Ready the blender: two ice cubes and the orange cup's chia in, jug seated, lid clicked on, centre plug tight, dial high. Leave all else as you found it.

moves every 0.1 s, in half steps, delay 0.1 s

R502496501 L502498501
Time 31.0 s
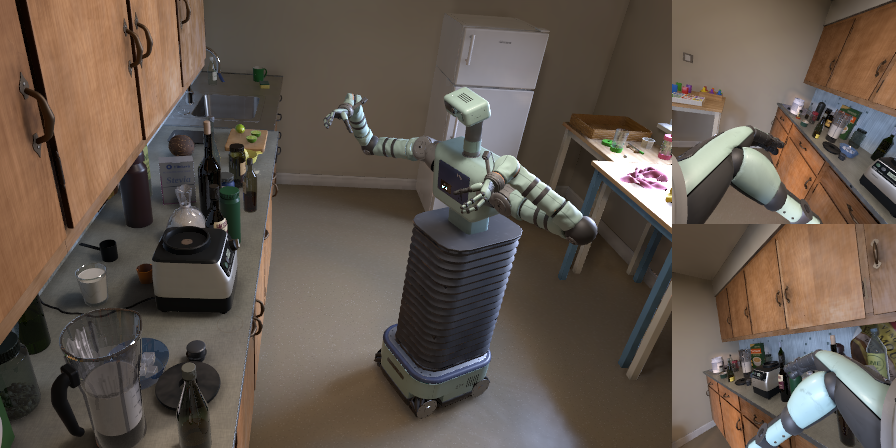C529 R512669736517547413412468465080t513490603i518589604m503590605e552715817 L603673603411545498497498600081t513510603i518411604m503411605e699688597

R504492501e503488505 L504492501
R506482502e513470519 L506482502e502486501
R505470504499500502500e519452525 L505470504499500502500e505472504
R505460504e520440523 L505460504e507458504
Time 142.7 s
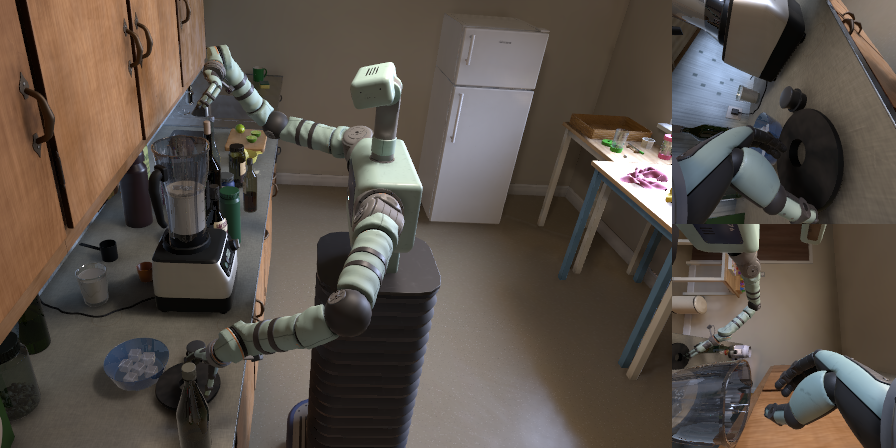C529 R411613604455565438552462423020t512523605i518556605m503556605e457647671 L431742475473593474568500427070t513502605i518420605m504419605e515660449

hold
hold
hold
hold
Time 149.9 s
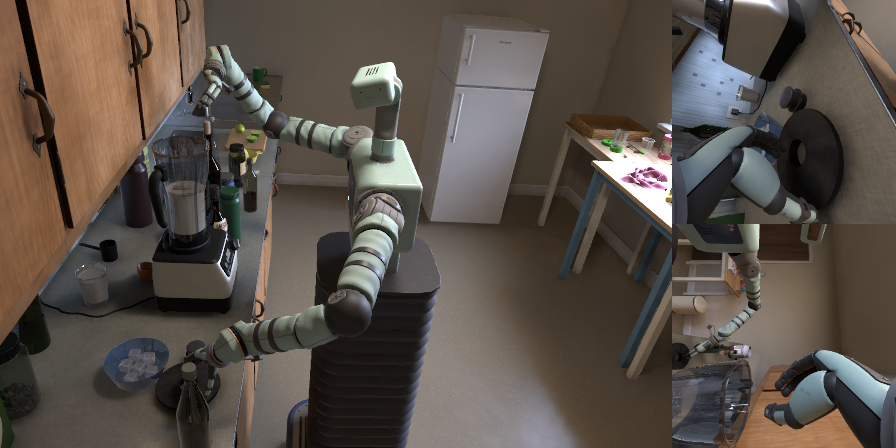C529 R411613604455565438552462423020t512523605i518556605m503556605e457647671 L431742475473593474568500427070t513502605i518420605m504419605e515660449

hold
hold
hold
hold
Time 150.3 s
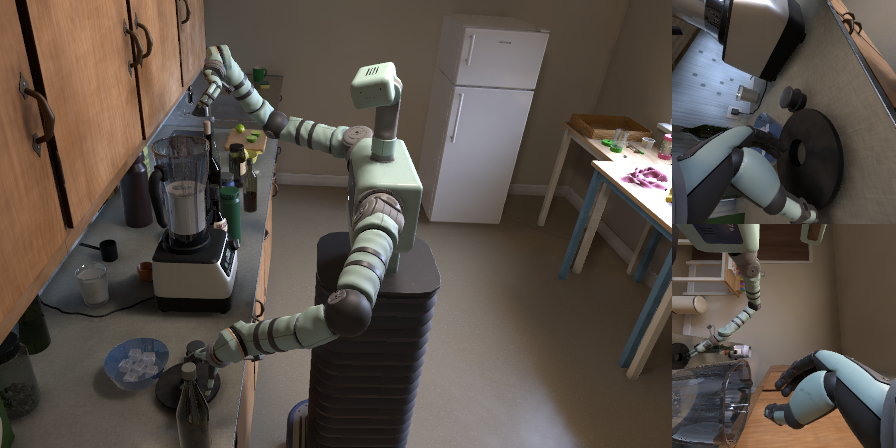C529 R411613604455565438552462423020t512523605i518556605m503556605e457647671 L431742475473593474568500427070t513502605i518420605m504419605e515660449

hold
hold
hold
hold
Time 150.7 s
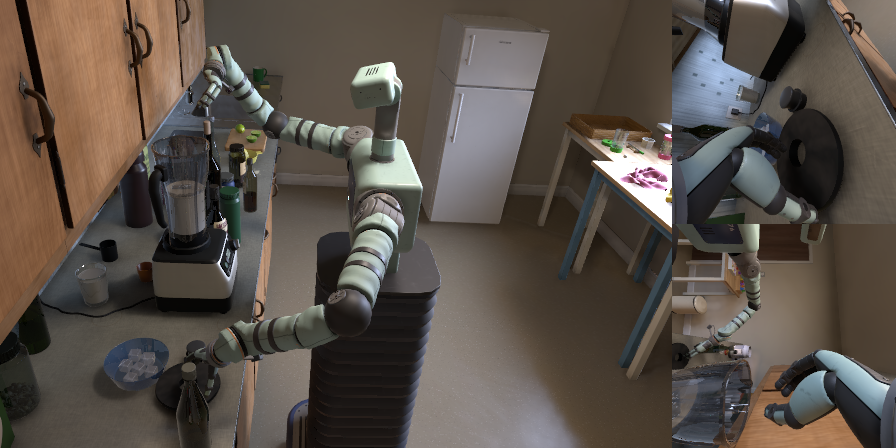C529 R411613604455565438552462423020t512523605i518556605m503556605e457647671 L431742475473593474568500427070t513502605i518420605m504419605e515660449

hold
hold
hold
hold
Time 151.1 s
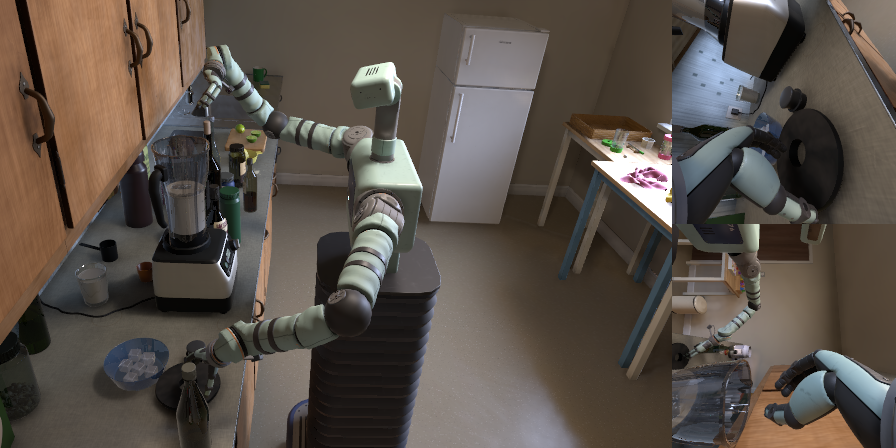C529 R411613604455565438552462423020t512523605i518556605m503556605e457647671 L431742475473593474568500427070t513502605i518420605m504419605e515660449

hold
hold
hold
hold
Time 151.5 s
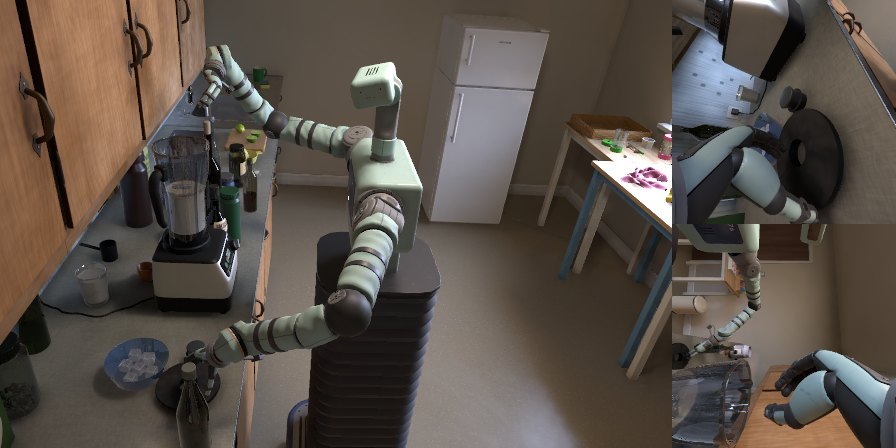C529 R411613604455565438552462423020t512523605i518556605m503556605e457647671 L431742475473593474568500427070t513502605i518420605m504419605e515660449

hold
hold
hold
hold
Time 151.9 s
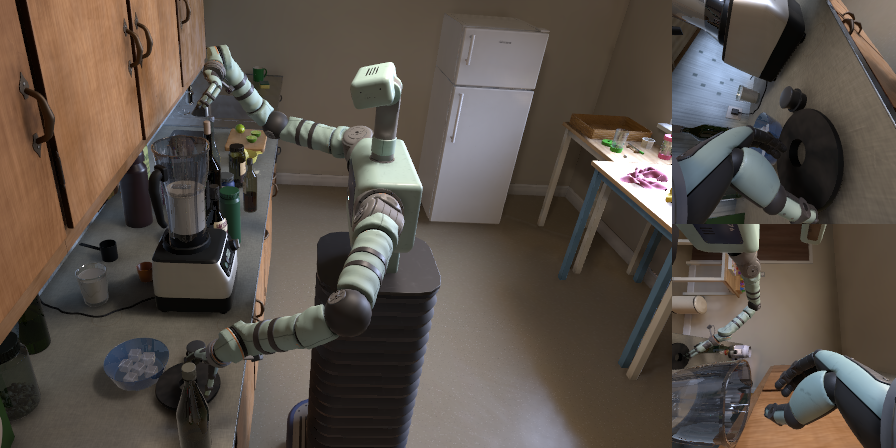C529 R411613604455565438552462423020t512523605i518556605m503556605e457647671 L431742475473593474568500427070t513502605i518420605m504419605e515660449

hold
hold
hold
hold
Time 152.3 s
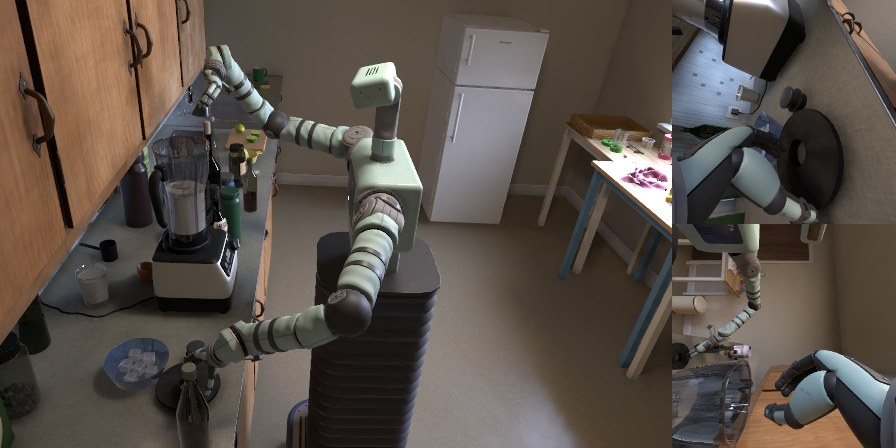C529 R411613604455565438552462423020t512523605i518556605m503556605e457647671 L431742475473593474568500427070t513502605i518420605m504419605e515660449

hold
hold
hold
hold
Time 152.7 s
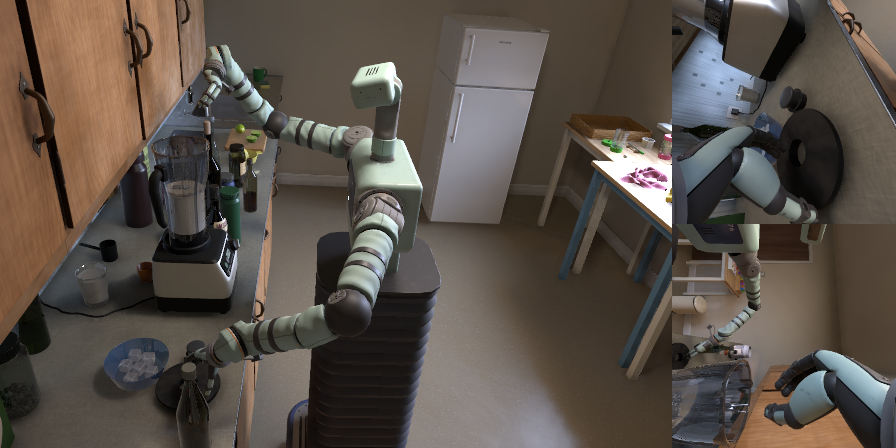C529 R411613604455565438552462423020t512523605i518556605m503556605e457647671 L431742475473593474568500427070t513502605i518420605m504419605e515660449

hold
hold
hold
hold
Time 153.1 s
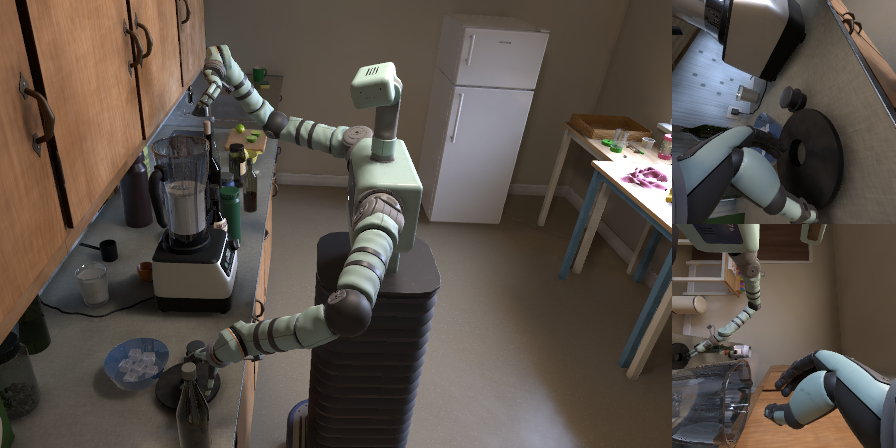C529 R411613604455565438552462423020t512523605i518556605m503556605e457647671 L431742475473593474568500427070t513502605i518420605m504419605e515660449

hold
hold
hold
hold
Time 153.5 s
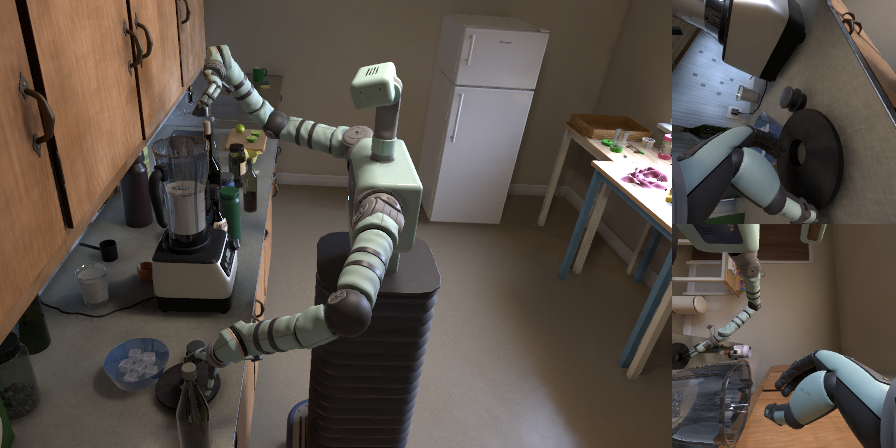C529 R411613604455565438552462423020t512523605i518556605m503556605e457647671 L431742475473593474568500427070t513502605i518420605m504419605e515660449

hold
hold
hold
hold
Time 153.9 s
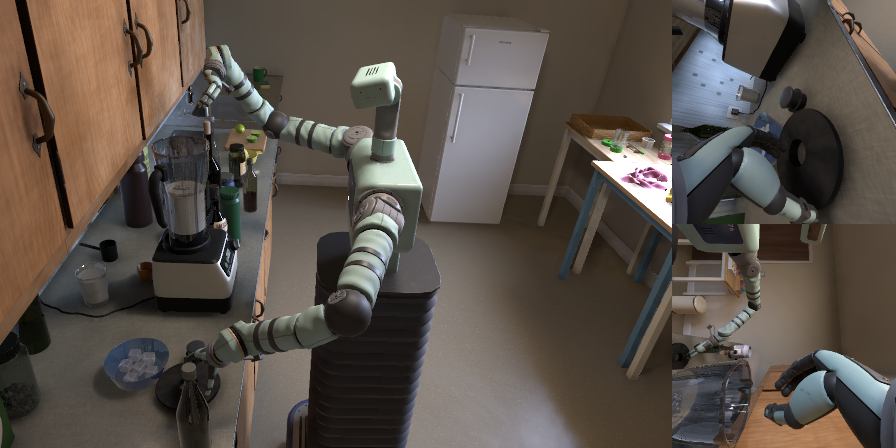C529 R411613604455565438552462423020t512523605i518556605m503556605e457647671 L431742475473593474568500427070t513502605i518420605m504419605e515660449

hold
hold
hold
hold
